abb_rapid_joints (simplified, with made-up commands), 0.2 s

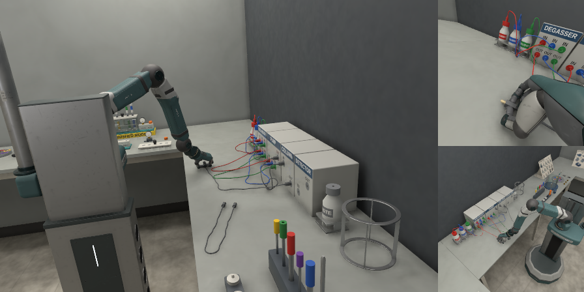R joints 52 60 106 -30 38, 448 -436 -5, 42 7 -91, 16 -99 0, 1, tips 18 35 106, 19 58 107, 6 44 68. Torso joints 690. Base. Camera -1070 -321 588, 95 -13 -30, -16 -98 -8
MoveAbsJ [51.5,59.7,106.3,-29.6,37.8], v10, fine, tool0;
g_MoveTo 0.6;
Set_thumb [18.5,35.1,105.6];
Set_index [18.9,57.8,106.8];
Set_middle [6.4,43.7,67.6];
Set_torso [689.9];
Set_base [0.0,0.0,0.0];

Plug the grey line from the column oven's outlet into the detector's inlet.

MoveAbsJ [51.8,58.9,106.8,-29.3,37.7], v20, fine, tool0;
g_MoveTo 0.0;
Set_thumb [20.5,56.2,92.0];
Set_index [22.6,37.5,93.8];
Set_middle [6.4,43.7,65.0];
